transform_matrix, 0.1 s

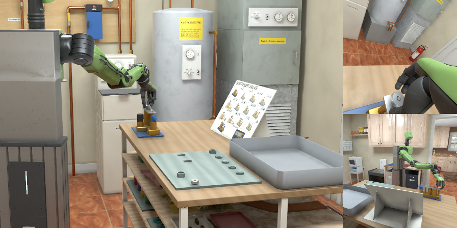R 733 -383 954, 0 1 -100, 88 -48 0, 36, tips 15 21 125, 24 72 125, 6 72 125, -10 40 66. Base. Camera -1938 -565 1401, 98 2 -18, 2 -100 0
matrix: 0.477 0.879 0.001 0.733 0.879 -0.477 0.006 -0.383 0.005 -0.002 -1.000 0.954; gripper: 0.036; thumb: 0.015 0.021 0.125; index: 0.024 0.072 0.125; middle: 0.006 0.072 0.125; ring: -0.010 0.040 0.066
base: 0.000 0.000 0.000

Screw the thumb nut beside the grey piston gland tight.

matrix: 0.318 0.947 -0.041 0.734 0.942 -0.321 -0.100 -0.380 -0.108 -0.007 -0.994 0.954; gripper: 0.028; thumb: 0.015 0.026 0.125; index: 0.024 0.068 0.125; middle: 0.006 0.068 0.125
